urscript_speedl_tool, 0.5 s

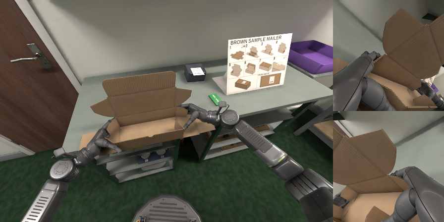R 48 460 370, -92 27 -27, -28 -1 96, 96, tips 13 -24 116, 21 103 125, 4 104 126, -13 106 122, -28 100 105. L -193 464 285, 97 4 24, 24 2 -97, 96, tips 21 35 110, 20 -129 108, 4 -131 108, -12 -131 105, -31 -125 84. Base. Head 3 45. Camera 1358, 0 75 66, 100 0 0

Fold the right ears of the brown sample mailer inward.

speedl(in_tool([0.001, 0.000, 0.019, 0.00, 0.00, 0.00]), a=5) # right
rq_move(0) # right
set_thumb([0.000, 0.000, 0.000]) # right
set_index([0.000, 0.000, 0.000]) # right
set_middle([0.000, 0.000, 0.000]) # right
set_ring([0.000, 0.000, 0.000]) # right
set_little([0.000, 0.000, 0.000]) # right
speedl(in_tool([0.000, 0.000, 0.000, 0.00, 0.00, 0.00]), a=5) # left
rq_move(0) # left
set_thumb([0.000, 0.000, 0.000]) # left
set_index([0.000, 0.000, 0.000]) # left
set_middle([0.000, 0.000, 0.000]) # left
set_ring([0.000, 0.000, 0.000]) # left
set_little([0.000, 0.000, 0.000]) # left
set_base([0.000, 0.000, 0.000])
set_head([0.00, 0.00])
